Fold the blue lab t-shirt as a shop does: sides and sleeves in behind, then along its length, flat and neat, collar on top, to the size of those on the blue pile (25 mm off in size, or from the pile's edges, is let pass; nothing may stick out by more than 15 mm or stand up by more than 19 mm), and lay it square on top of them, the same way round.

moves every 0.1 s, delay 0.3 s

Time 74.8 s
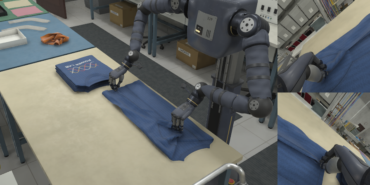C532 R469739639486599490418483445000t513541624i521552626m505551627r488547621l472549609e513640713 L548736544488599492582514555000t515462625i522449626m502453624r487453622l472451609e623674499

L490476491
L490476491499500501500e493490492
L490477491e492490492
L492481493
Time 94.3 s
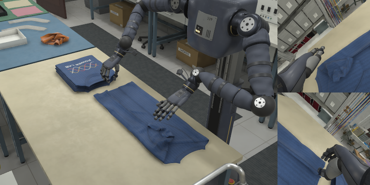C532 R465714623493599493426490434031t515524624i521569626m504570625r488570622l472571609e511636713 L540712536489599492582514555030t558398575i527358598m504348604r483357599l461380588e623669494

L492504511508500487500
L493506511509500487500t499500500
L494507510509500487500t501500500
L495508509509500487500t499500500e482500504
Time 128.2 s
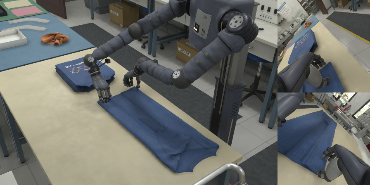C532 R456735607500600500560500420043t515518624i521576626m504576625r487576622l472578609e499658662 L497735638500600500560500420043t515482624i521424625m504424625r487423621l473422609e552672551

R500503499501500500500 L500503499
L500501500
R500500500
hold
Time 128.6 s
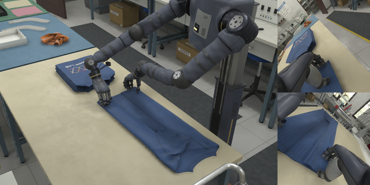C532 R456739607500600500560500420043t515518624i521576626m504576625r487576622l472578609e500660659 L497739637500600500560500420043t515482624i521424625m504424625r487423621l473422609e553673552

hold
R500501500 L500501500
L500502500
R500501500 L500502500
R500501500
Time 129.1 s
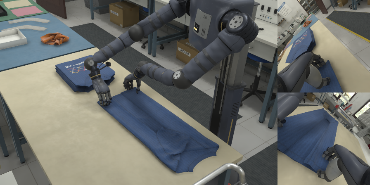C532 R456740607500600501560500420043t515518624i521576626m504576625r487576622l472578609e500660658 L497740637500600500560500420043t515482624i521424625m504424625r487423621l473422609e553673552

R500502500 L500502500
L500504500
L500504500
R500501500i500499500 L500504499m500500501
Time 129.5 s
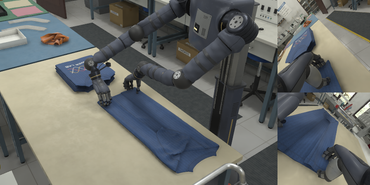C532 R456740607500600501560500420043t515518624i521576626m504576625r487576622l472578609e500660658 L497740637499600500560500420043t515482624i521424625m504424625r487423621l473422609e553673553

R500502500 Li501499501
R500502500t500499501
R500502500
Rm500501500
R500503500
Lt501499500
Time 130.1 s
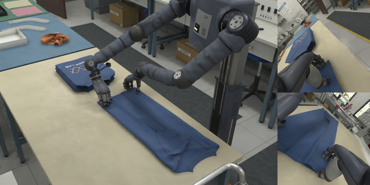C532 R456740607500600500560500420043t515518624i521576626m504575625r487576622l472578609e500660657 L497740638499600500560501420043t515483624i521425625m504425625r487423621l473422609e553674553

hold
R500502501 L500503499i500498500
Rm499501501
Rt500500499i500501499
Rm500501501 Lm500499500
Lt500499501m500499501
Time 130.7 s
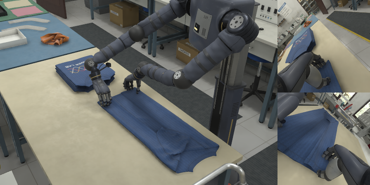C532 R456740607500600501560500420043t515518625i521575626m504575625r487576622l472578609e500660657 L497740638499600500560501420043t515482624i521425625m504425625r487423621l473422609e553674553

Rt500504500i500497500m500496500r500496500l500496500 Lt500496500i500503500m500504500r500504500l500504500
Ri500497501m500495500r500495500l500495500 Lt500495500i500505500m500505500r500505500l500505500
R500502500500500500500i500497501m500495500r500495500 L500504500t500494500m500505500
Rt500504500i500496500m500495500r500495500l500495500 Lt500495500i500505500m500505500r500505500l500505500
Rt500504500i500495500m500495500r500495500l500495500 Lt500495500i500505500m500505500r500505500l500505500
